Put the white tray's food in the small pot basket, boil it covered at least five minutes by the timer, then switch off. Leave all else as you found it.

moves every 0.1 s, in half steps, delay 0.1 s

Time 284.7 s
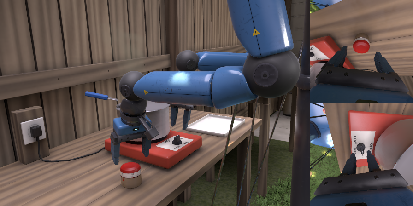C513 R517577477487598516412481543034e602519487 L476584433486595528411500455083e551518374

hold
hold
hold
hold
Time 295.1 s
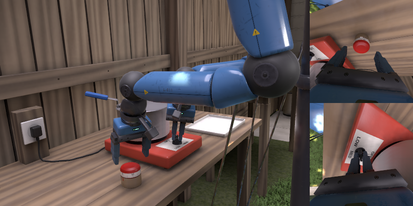C513 R514589480486596524401485503014e598520487 L476584433486595528411500455083e551518374

R502504500508468497500
R502506500508468497500
R502506500508468497500
R502506500508468497500
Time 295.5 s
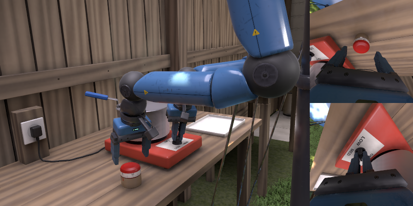C513 R514589480484595525403489477013e599520488 L476584433486595528411500455083e551518374

R502506500507468497500
R502506500507468497500
R502506500507466497500
R502506500504466499500
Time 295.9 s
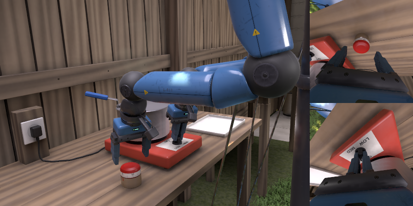C513 R514589480481595525410494457012e600520488 L476584433486595528411500455083e551518374

R502506500504468499500
R502506500504468499500
R502506500504468499500
R502506500504470499500
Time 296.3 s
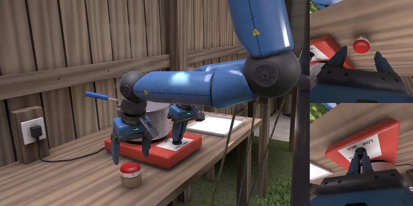C513 R514589480477595523425498433012e603519489 L476584433486595528411500455083e551518374

R502506500502474498500
R502506500502480498500
R502506500502488498500
hold
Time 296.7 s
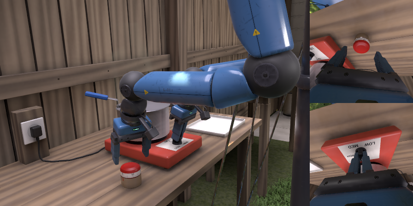C513 R514589480475595520437500422012e605519489 L476584433486595528411500455083e551518374

hold
R500500500500500500500
hold
hold
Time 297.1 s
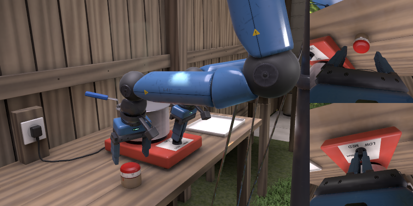C513 R514589480474595520438500422012e605519489 L476584433486595528411500455083e551518374

hold
R500500500500500500522
hold
hold
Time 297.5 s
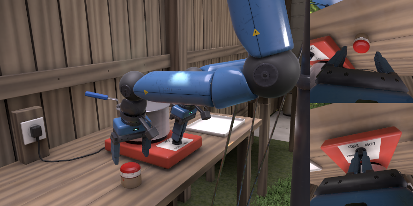C513 R514589480474595520438500422012e605518489 L476584433486595528411500455083e551518374

hold
hold
hold
R500498500500500500505 L500498500
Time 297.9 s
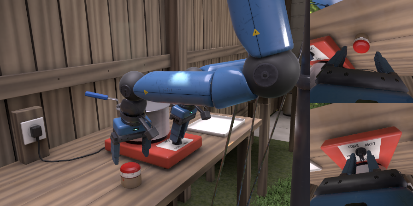C513 R514589480474595520438500422034e605518489 L476584433486595528411500455083e551518374

R502484498500498500500 L503484494
R507466497500498500508 L506466489
R511444493 L508446485
R513424492500500500509 L511432481
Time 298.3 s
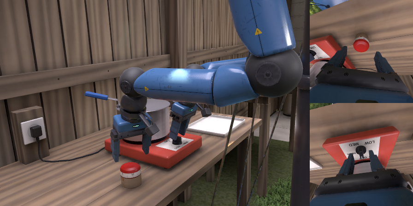C513 R515585479474595520438500421047e606518489 L477580432486595528411500455083e553518374

R511412492 L511430479
R511410492500500500507 L509436481
R511418492 L508450485
R509428491502500498503 L506464489
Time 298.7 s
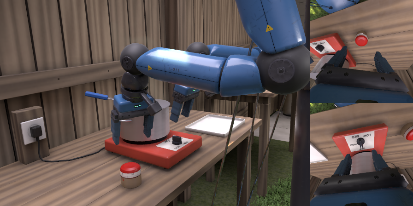C513 R517567477474595520439499421063e608517491 L479565428486595528411500455083e557516373

R507442493 L503480494
R505458497 L500492498
R502476498
hold
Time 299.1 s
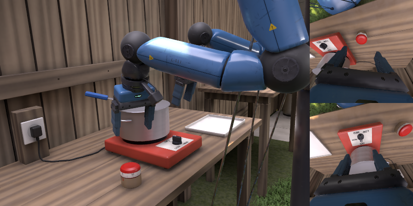C513 R519553476474595520439500421066e606518492 L480560426486595528411500455083e558516373

hold
hold
hold
hold
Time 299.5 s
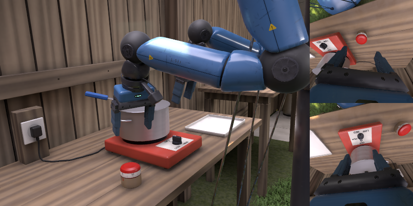C513 R519553476474595520439501421066e606518492 L480560426486595528411500455083e558516373

hold
hold
hold
hold
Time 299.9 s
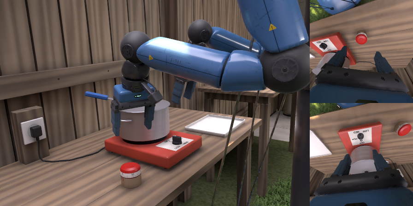C513 R519553476474595520439501421066e606518492 L480560426486595528411500455083e558516373

hold
hold
hold
hold
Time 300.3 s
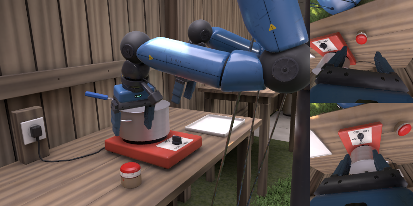C513 R519553476474595520439501421066e606518492 L480560426486595528411500455083e558516373

hold
hold
hold
hold
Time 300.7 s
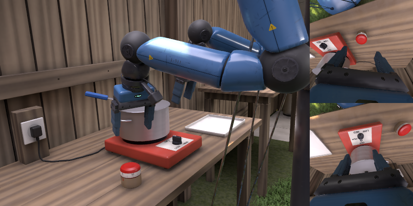C513 R519553476474595520439501421066e606518492 L480560426486595528411500455083e558516373

done
